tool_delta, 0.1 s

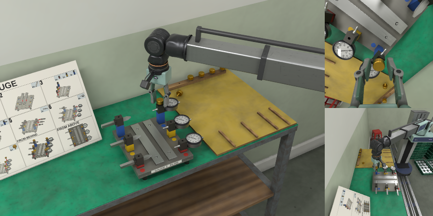R -30 783 1087, 0 100 0, -90 0 44, 36. Base. Camera 926, -2 60 80, 100 3 0

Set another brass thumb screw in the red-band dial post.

R496500483 B500500500
